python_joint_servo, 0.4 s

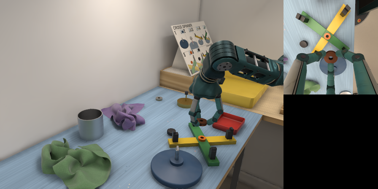R joints -51 17 93 -42 -107 -101, 381 256 123, 0 1 -100, -74 68 1, 32, tips 0 -24 152, 21 12 152, -22 13 152. Torso joints 829. Camera 166 890 487, 54 -74 -39, -81 -59 0
arm.servo_j([-0.882, 0.299, 1.620, -0.729, -1.869, -1.755])
arm.gripper.move(0.032)
arm.move_thumb(0.000, -0.024, 0.152)
arm.move_index(0.021, 0.012, 0.152)
arm.move_middle(-0.022, 0.013, 0.152)
torso.move(0.829)

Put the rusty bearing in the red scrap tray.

arm.servo_j([-0.702, 0.098, 1.896, -0.743, -1.902, -1.843])
arm.gripper.move(0.017)
arm.move_thumb(0.000, -0.015, 0.149)
arm.move_index(0.010, 0.007, 0.147)
arm.move_middle(-0.009, 0.007, 0.147)
